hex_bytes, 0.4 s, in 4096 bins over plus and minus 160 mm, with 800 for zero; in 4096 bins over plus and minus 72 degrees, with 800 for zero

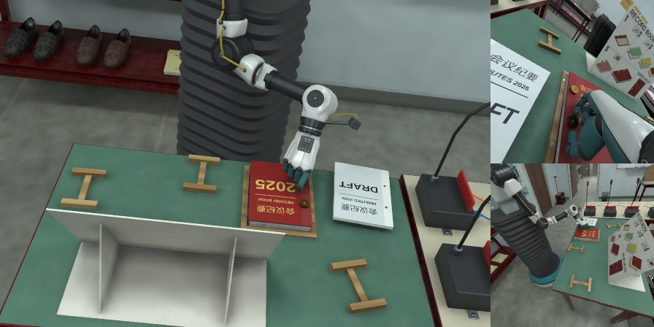R 253 969 1036, 1 100 0, -32 0 -95, 16, tips 11 25 106, 17 68 107, 7 44 64, -10 40 58, -22 40 53. Base. Camera 991, 7 66 75, 99 -11 0

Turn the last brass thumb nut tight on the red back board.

7FA7F576F800800800CDB8187C98157FE8398117FA8008398017FB8318057FA826800800800
